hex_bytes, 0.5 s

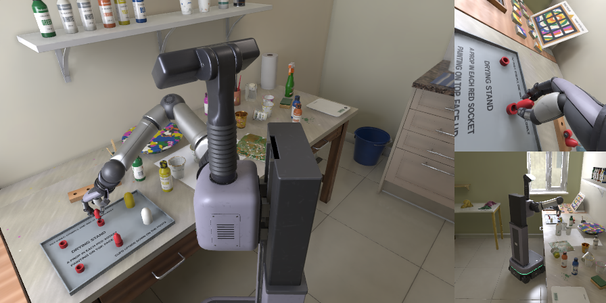R -467 721 718, 0 100 0, -100 0 9, 15, tips 12 25 104, 20 52 105, 5 53 105, -8 36 47. Base. Camera 784, -1 55 83, 100 2 0

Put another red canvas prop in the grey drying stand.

7F980C8A5800800800FE3800800800800800800800800800800800800800800800
